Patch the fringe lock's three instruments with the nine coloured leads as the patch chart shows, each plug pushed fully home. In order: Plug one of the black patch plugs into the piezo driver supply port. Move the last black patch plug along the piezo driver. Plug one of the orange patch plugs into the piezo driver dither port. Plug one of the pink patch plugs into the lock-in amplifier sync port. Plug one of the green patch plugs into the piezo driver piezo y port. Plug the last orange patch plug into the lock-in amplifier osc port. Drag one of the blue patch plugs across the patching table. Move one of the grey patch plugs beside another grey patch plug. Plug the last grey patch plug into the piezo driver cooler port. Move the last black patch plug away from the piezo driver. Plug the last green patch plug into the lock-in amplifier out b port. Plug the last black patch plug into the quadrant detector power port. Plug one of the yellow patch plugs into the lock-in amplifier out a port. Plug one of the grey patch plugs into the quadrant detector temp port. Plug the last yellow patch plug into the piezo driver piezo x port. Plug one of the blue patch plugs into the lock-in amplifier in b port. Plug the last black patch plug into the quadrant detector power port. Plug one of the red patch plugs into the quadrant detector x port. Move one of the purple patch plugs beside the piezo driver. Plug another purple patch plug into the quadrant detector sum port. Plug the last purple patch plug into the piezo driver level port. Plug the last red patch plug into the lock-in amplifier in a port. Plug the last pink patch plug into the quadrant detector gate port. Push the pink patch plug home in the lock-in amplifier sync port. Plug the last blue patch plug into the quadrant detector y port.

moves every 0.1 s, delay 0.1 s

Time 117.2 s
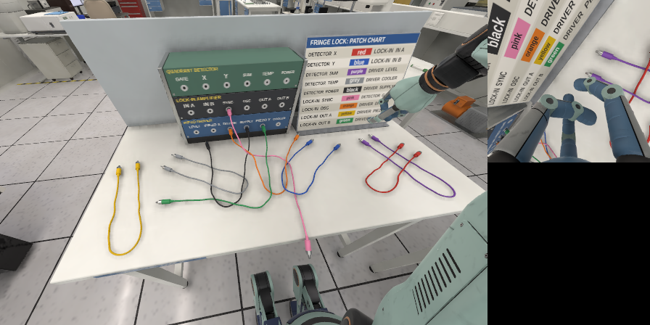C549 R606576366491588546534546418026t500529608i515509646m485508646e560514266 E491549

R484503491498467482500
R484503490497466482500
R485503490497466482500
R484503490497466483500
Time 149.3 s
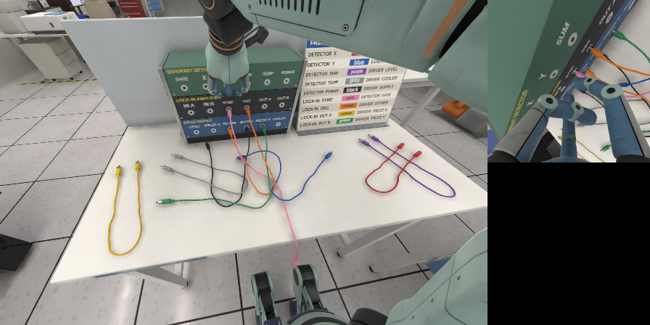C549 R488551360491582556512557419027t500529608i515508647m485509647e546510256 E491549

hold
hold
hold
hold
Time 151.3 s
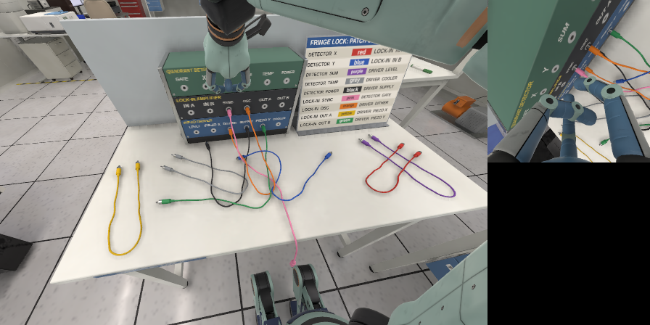C549 R489544353491582556512557419027t500529608i515508647m485509647e549509252 E491549

R518501468498499499500
R529527476496498498500
R534540481496499498500
R533540481496499499500
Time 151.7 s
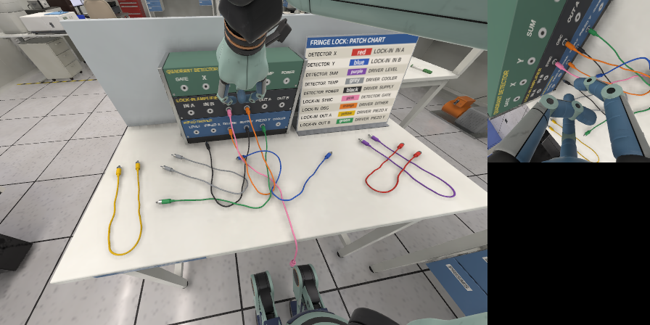C549 R500552342492584553515554417027t500529608i515508647m485509647e559507240 E491549

R533540481496500499500
R534541482496500499500
R533540482497501499500
R530536483497502500500
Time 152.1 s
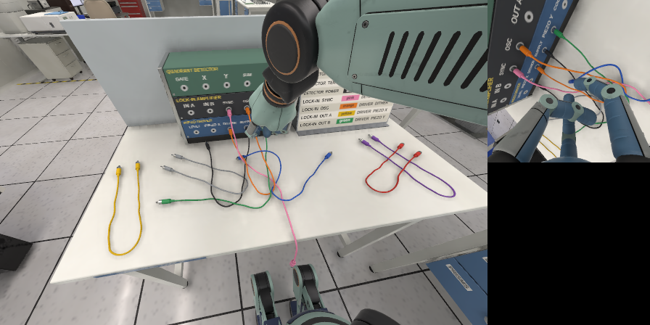C549 R514569334493587549515550415027t500529608i515508647m485509647e563507228 E491549

R525530485
R518522489498501500500
R509511494
R503504499
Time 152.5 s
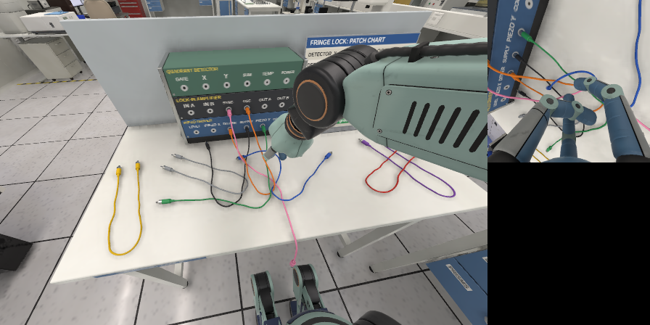C549 R523579329493588547513548413027t500529608i515508647m485509647e563507221 E491549

hold
hold
R503508503
R506518507
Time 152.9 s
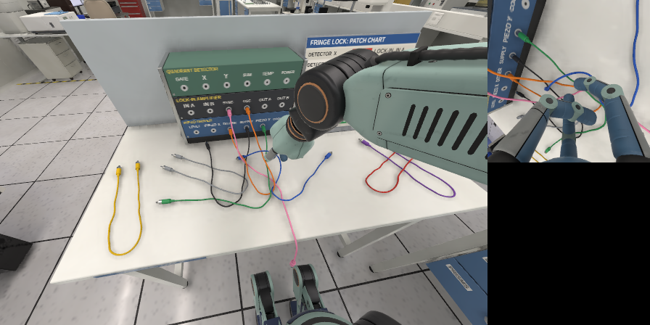C549 R523581329493588547513548413027t500529608i515508647m485509647e562507222 E491549

R506525509
R505526508
R503523505
R501517502501500500500
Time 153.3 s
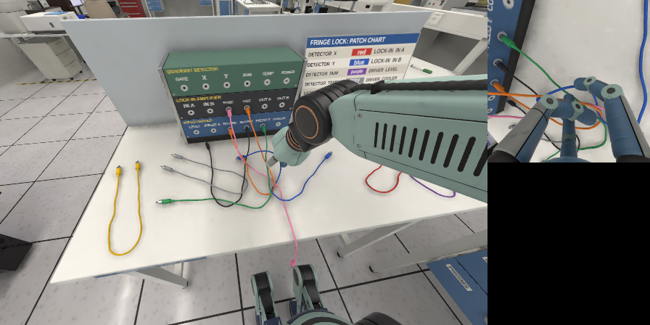C549 R525591333493588547513547413027t500529608i515508647m485509647e558507226 E491549

R500510501
hold
hold
hold
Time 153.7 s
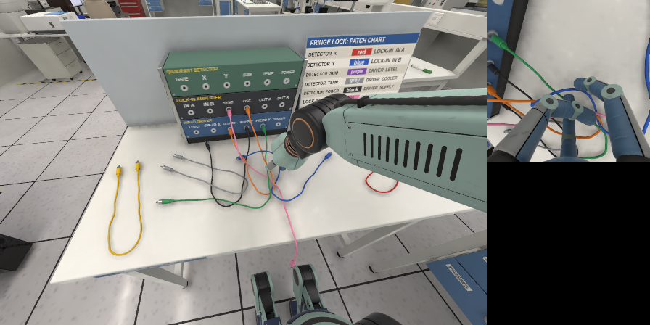C549 R525594333493588548513548413027t500529608i515508647m485509647e558507227 E491549

Ri491496500m508495500
Ri485492492m515491492
Ri484491491m516491491
Ri487493491m512493491
Rm511496493
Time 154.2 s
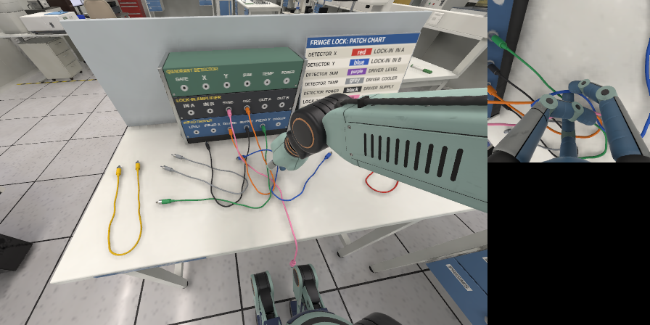C549 R525594333493588548513548413014t500529608i508501643m493501643e558507227 E491549

hold
hold
Ri489498494
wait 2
R504491502500503500500
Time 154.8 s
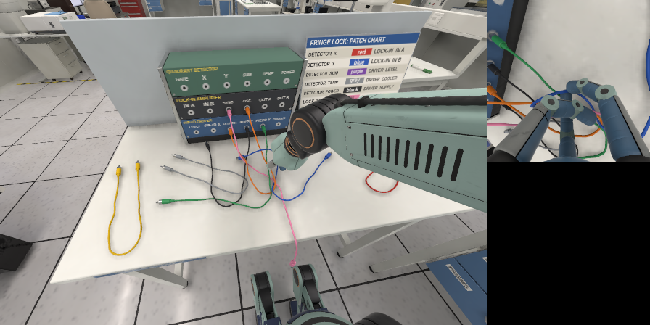C549 R525594333493588548513548413014t500529608i508500643m492500643e558507227 E491549

R508483504500507500500
R510478505500509500500
R512478507500510500500
R515481509500512500500
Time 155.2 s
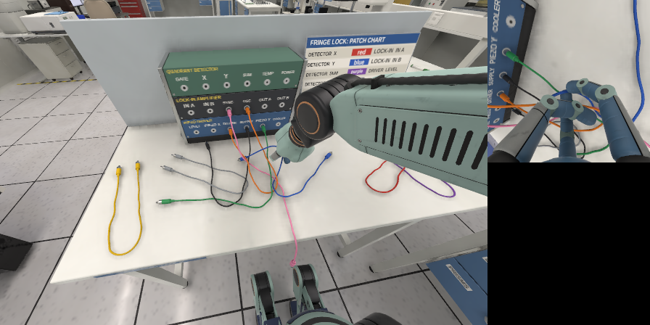C549 R529585335499588548502548412014t500529608i508500643m492500643e558507226 E491549

R518486511500514500500
R521492512500516500500
R522498514500517499500
R522504514500517499500
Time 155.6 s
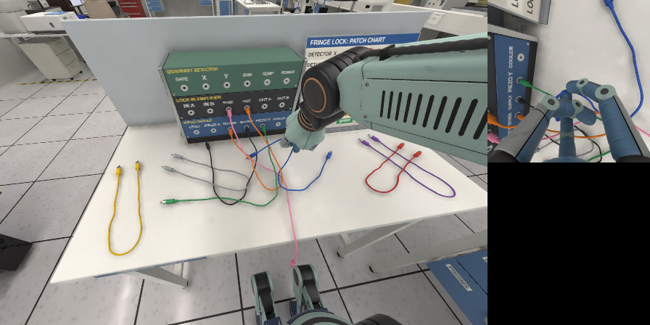C549 R538581340510588547482548414014t500529608i508500643m493500642e555506229 E491549

R521508515500517500500
R519510515500516500500
R517512515500514499500
R516514515501513499500
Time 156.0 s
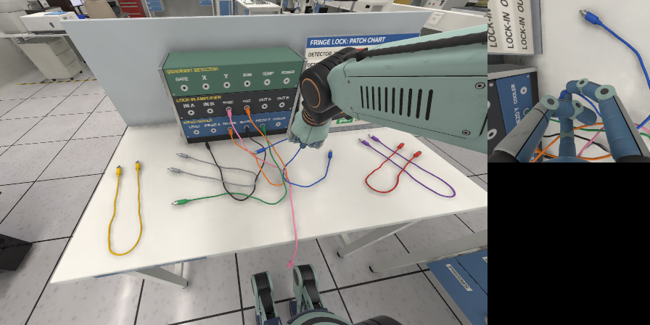C549 R547585347520588543463547420014t500529608i508500643m493500642e552507238 E491549

R514513514501511500500
R508508508500507500500
hold
R500500500
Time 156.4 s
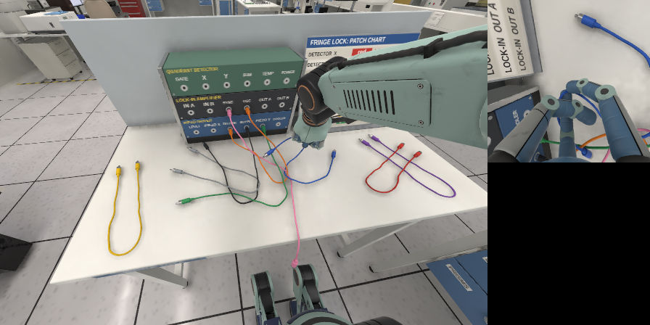C549 R551589350525588541454548425013t500529608i508500643m493500642e551507243 E491549

hold
hold
hold
hold
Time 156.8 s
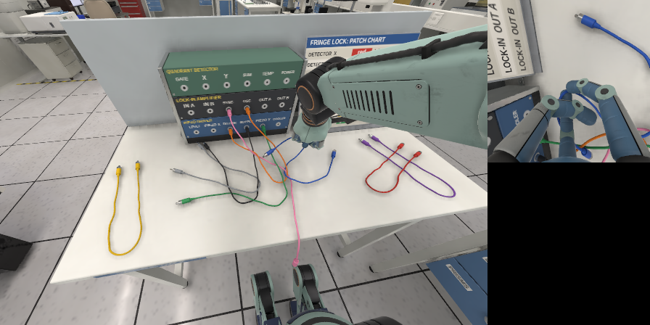C549 R551589350525588541454548425014t500529608i508500643m493500642e551507243 E491549

hold
hold
hold
hold
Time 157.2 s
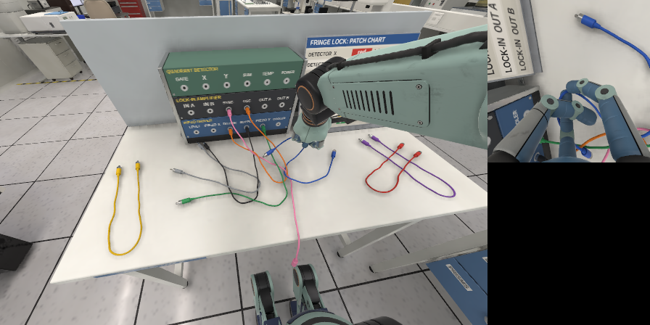C549 R551589350525588541454548425014t500529608i508500643m493500642e551507243 E491549

hold
R499493494500507500500
R497486488499514501500
R496484485499517501500
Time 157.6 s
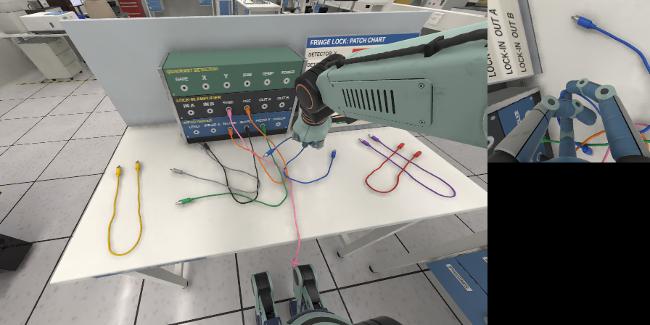C549 R550585347530588537444547431013t500529608i508500643m493500642e551507242 E491549

R497485485499518500500
R497485486499521500500
R498486487500522500500
R500490490500523500500
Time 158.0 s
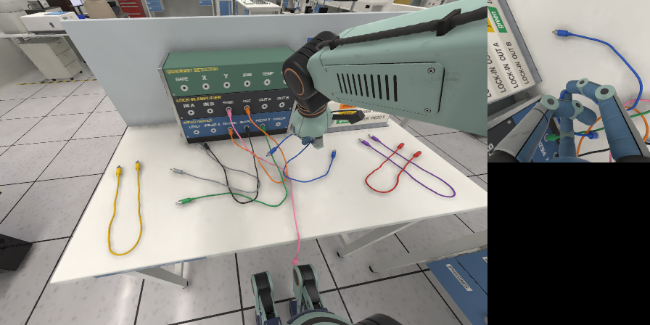C549 R550579341539588526426547452013t500529608i508500643m493500642e552507243 E491549

R502494492500523500500
R503497495500524501500
R504499496499524501500
R505500497499524500500
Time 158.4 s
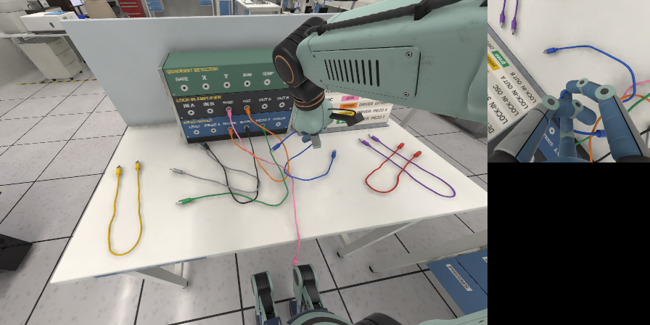C549 R551578338545589512414546477013t500529608i508500643m493499642e550508249 E491549

R505501497500524499500
R505500497500523499500
R505500497500521499500
R503501499499512499500
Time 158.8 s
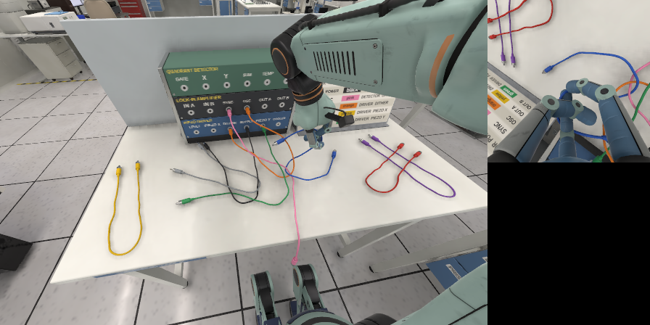C549 R553578336547588497412548507013t500529608i508500643m493499642e548510256 E491549

hold
R500500500
hold
hold
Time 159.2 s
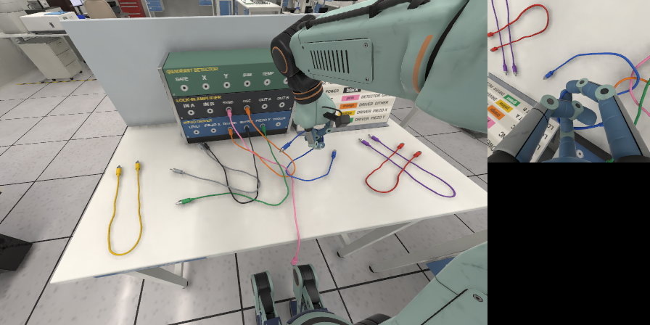C549 R553578336548588494413548510013t500529608i508500643m493499642e548511257 E491549

hold
hold
hold
R506501505
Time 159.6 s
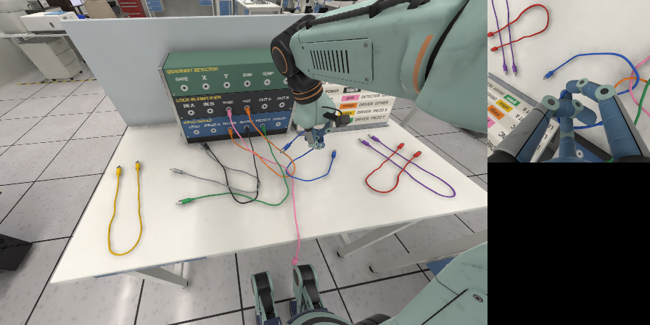C549 R553578336548588494413548510013t500529608i508500643m493499642e548511257 E491549

R512503509
R515506511
R515507511501499500500
R513511509501496499500
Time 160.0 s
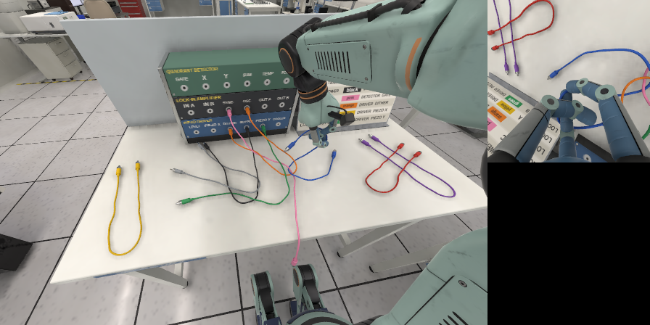C549 R559580340547588495413548510013t500529608i508500643m493499642e547511260 E491549

R510515505500493499500
R506518501500491500500
R503519497501489500500
R501518493501486500500
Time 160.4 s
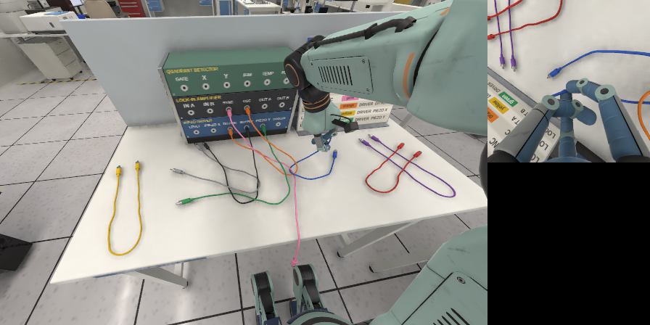C549 R562588341548588501412548498013t500529608i508500643m493499642e548511258 E491549

R499516489500483500500
R497515486500480500500
R496513484500478500500
R496511483500478500500
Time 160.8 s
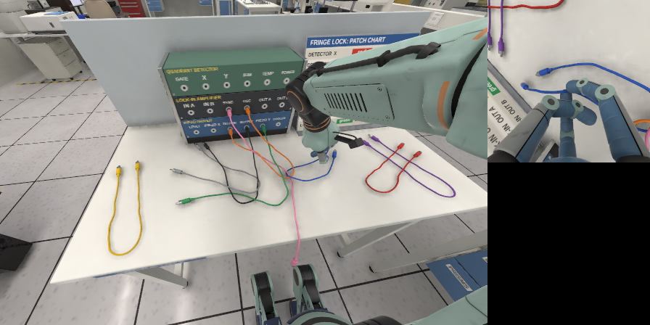C549 R561594336546587515417548473013t500529608i508500643m493499642e550508247 E491549

R497509486500481500500
R498506492500489500500
hold
hold
